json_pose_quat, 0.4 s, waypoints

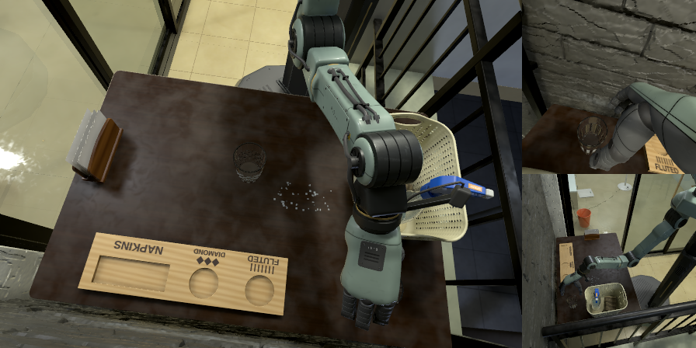R 382 683 863, -23 29 -93, 78 62 -1, 100, tips 19 -3 148, 28 115 150, 5 115 150, -16 116 145. Base. Camera 586 551 1401, -25 -27 -93, -83 56 6
{"arm": {"position": [0.382, 0.683, 0.863], "rotation": [0.171, -0.426, -0.885, -0.079], "gripper": 0.100, "thumb": [0.019, -0.003, 0.148], "index": [0.028, 0.115, 0.150], "middle": [0.005, 0.115, 0.150], "ring": [-0.016, 0.116, 0.145]}, "base": [0.000, 0.000, 0.000]}

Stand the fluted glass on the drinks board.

{"arm": {"position": [0.368, 0.699, 0.814], "rotation": [0.171, -0.426, -0.885, -0.084], "gripper": 0.088, "thumb": [0.019, 0.004, 0.148], "index": [0.028, 0.109, 0.150], "middle": [0.005, 0.109, 0.150], "ring": [-0.016, 0.109, 0.145]}}
